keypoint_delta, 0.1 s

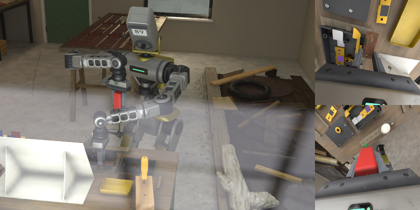R -163 756 1783, 0 100 0, -87 0 49, 42. L -228 957 1567, 0 100 0, -14 0 -99, 29. Base. Camera 1027, 1 39 92, 100 -3 0

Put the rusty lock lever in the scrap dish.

R500499500491500505509500495 L528501456505500528497500471 B500500500
